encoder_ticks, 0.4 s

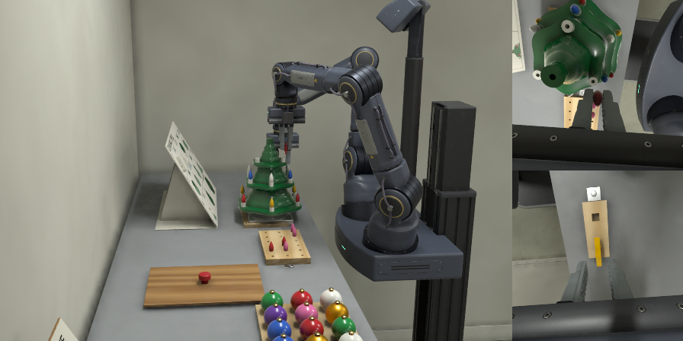R joints -104 8 -117 118 -15 62 -96, 323 -308 962, 0 0 -100, 100 0 0, 26. L joints -35 27 22 81 -21 91 -30, 346 -48 1097, 0 0 -100, -100 -1 0, 11. Torso joints 452. Base. Camera 605 1850 1524, -8 -96 -26, -100 9 0
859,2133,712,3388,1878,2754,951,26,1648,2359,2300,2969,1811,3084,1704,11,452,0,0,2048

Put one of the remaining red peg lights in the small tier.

859,2133,711,3387,1878,2754,949,26,1577,2519,2292,2732,1775,3165,1713,8,452,0,0,2048
